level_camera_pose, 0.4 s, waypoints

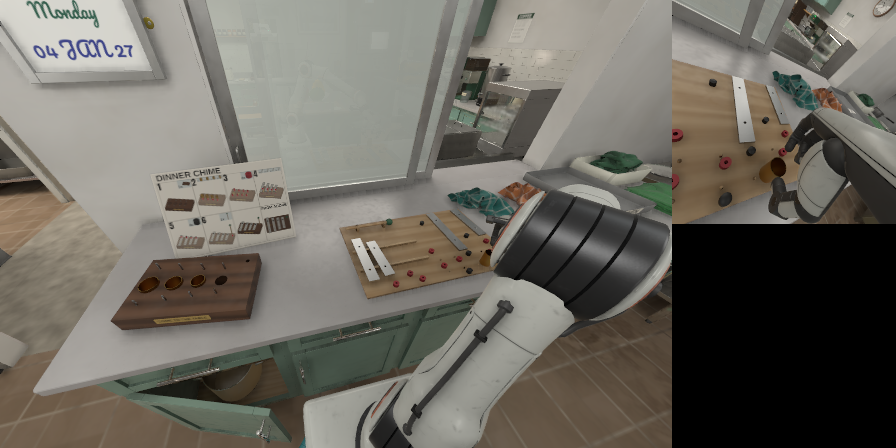R 548 572 544, 1 100 3, 44 -3 90, 32, tips 22 29 161, 22 104 162, 9 62 105, -14 57 94, -30 56 84. Base. Camera 1563, 0 64 77, 100 0 0
R637643386501600503544497590032t500500500i500500500m500500500r500500500l500500500 B500500500

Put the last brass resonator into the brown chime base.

R637649386501600503544497590025t501505494i501494494r500500499l501499500
